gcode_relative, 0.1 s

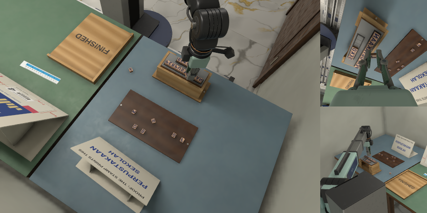R 543 -580 130, 0 -1 -100, 55 -84 0, 15. Camera 603 -979 743, -13 36 -92, 86 50 7

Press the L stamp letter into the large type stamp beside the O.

G91 G1 X-1.0 Y12.6 Z-0.1 A0.0 B0.1 C-6.7 S0.0
